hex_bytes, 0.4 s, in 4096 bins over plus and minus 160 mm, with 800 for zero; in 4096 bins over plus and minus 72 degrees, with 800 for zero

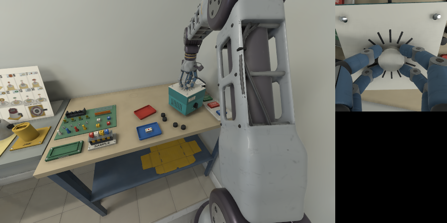R 118 337 675, 0 100 0, -78 0 -63, 26, tips 19 -21 146, 18 21 146, -18 21 146, -18 -21 146. Base. Head -19 39. Camera 503, 0 63 78, 100 0 0

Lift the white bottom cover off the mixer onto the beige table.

8008017B0800800800EE47FF82C7F48007B67E38007B67E38008467E9800800800800800
